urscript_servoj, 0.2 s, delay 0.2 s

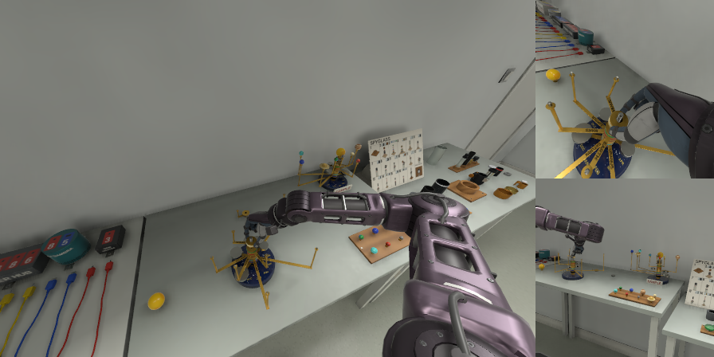R joints 64 63 -81 122 63 -43 48, 436 -109 152, -14 34 -93, 92 39 0, 16, tips 16 18 104, 15 56 105, 6 38 52, -8 36 47, -18 35 42. Torso joints 704. Base. Camera 130 -35 636, 72 -29 -63, -38 -93 0
servoj([1.1162, 1.1006, -1.4079, 2.1376, 1.0951, -0.7526, 0.8413])
rq_move(205)
set_thumb([0.016, 0.018, 0.104])
set_index([0.015, 0.056, 0.105])
set_middle([0.006, 0.038, 0.052])
set_ring([-0.008, 0.036, 0.047])
set_little([-0.018, 0.035, 0.042])
set_torso([0.704])
set_base([0.000, 0.000, 0.0000])

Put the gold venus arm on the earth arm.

servoj([1.0662, 1.0865, -1.4216, 2.1036, 1.0467, -0.7086, 0.8366])
rq_move(253)
set_thumb([0.016, 0.041, 0.097])
set_index([0.016, 0.034, 0.097])
set_middle([0.006, 0.037, 0.053])
set_ring([-0.009, 0.036, 0.047])
set_little([-0.018, 0.035, 0.043])
set_base([0.000, 0.000, -0.0001])
